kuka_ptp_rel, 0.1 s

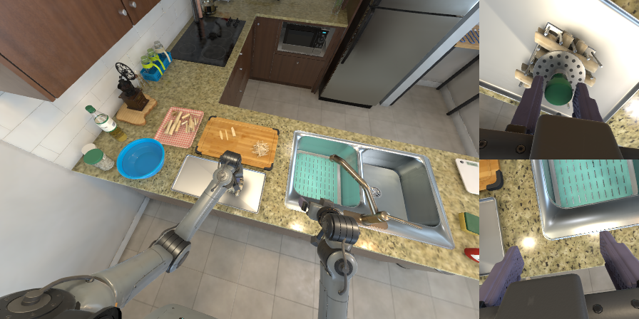R joints -14 5 -5 131 1 -87 5, 429 -231 1161, 50 0 -87, 0 -100 0, 94. L joints 14 -3 -18 82 13 -97 23, 496 124 1023, 0 0 -100, 30 -95 0, 38. Torso joints 782. Base. Head 15 63. Camera 221 16 1815, 44 12 -89, 26 -97 0

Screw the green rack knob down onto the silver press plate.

L: PTP_REL {A1 0.29, A2 0.08, A3 -1.23, A4 -0.35, A5 5.59, A6 0.04, A7 7.76}
